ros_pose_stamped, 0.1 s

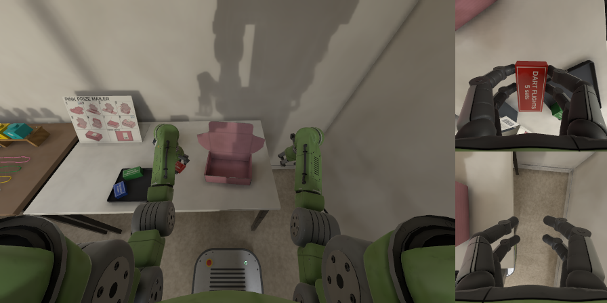R 553 -319 139, 26 -8 -96, 8 -99 10, 40, tips 18 -28 146, 18 28 147, -18 28 147, -18 -28 146. L 537 261 112, 4 9 -100, -85 53 1, 45, tips 18 30 146, 18 -30 146, -18 -30 146, -18 30 146. Base. Head 0 52. Camera 108 0 791, 61 0 -79, 0 -100 0
right_pose: {position: {x: 0.5526, y: -0.3186, z: 0.1393}, orientation: {x: 0.990, y: 0.048, z: 0.127, w: 0.046}}
right_gripper: {position: 0.0400}
right_thumb: {thumb_x: 0.0185, thumb_y: -0.0278, thumb_z: 0.1464}
right_index: {index_x: 0.0184, index_y: 0.0282, index_z: 0.1467}
right_middle: {middle_x: -0.0184, middle_y: 0.0283, middle_z: 0.1466}
right_ring: {ring_x: -0.0184, ring_y: -0.0285, ring_z: 0.1464}
left_pose: {position: {x: 0.5370, y: 0.2611, z: 0.1124}, orientation: {x: -0.483, y: 0.874, z: 0.028, w: 0.038}}
left_gripper: {position: 0.0446}
left_thumb: {thumb_x: 0.0182, thumb_y: 0.0302, thumb_z: 0.1462}
left_index: {index_x: 0.0184, index_y: -0.0304, index_z: 0.1462}
left_middle: {middle_x: -0.0184, middle_y: -0.0302, middle_z: 0.1463}
left_ring: {ring_x: -0.0184, ring_y: 0.0303, ring_z: 0.1462}
base: {forward: 0.0000, left: 0.0000, turn_left: 0.000}
head: {pan: 0.000, tilt: 0.908}

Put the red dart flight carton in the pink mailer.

right_pose: {position: {x: 0.5526, y: -0.3187, z: 0.1392}, orientation: {x: 0.990, y: 0.048, z: 0.127, w: 0.046}}
right_gripper: {position: 0.0399}
right_thumb: {thumb_x: 0.0185, thumb_y: -0.0276, thumb_z: 0.1463}
right_index: {index_x: 0.0184, index_y: 0.0280, index_z: 0.1467}
right_middle: {middle_x: -0.0184, middle_y: 0.0282, middle_z: 0.1466}
right_ring: {ring_x: -0.0184, ring_y: -0.0282, ring_z: 0.1463}
left_pose: {position: {x: 0.5563, y: 0.2123, z: 0.1187}, orientation: {x: -0.311, y: 0.948, z: 0.044, w: 0.045}}
left_gripper: {position: 0.0298}
left_thumb: {thumb_x: 0.0182, thumb_y: 0.0213, thumb_z: 0.1438}
left_index: {index_x: 0.0184, index_y: -0.0176, index_z: 0.1429}
left_middle: {middle_x: -0.0184, middle_y: -0.0175, middle_z: 0.1429}
left_ring: {ring_x: -0.0184, ring_y: 0.0176, ring_z: 0.1429}
base: {forward: 0.0000, left: -0.0001, turn_left: 0.000}
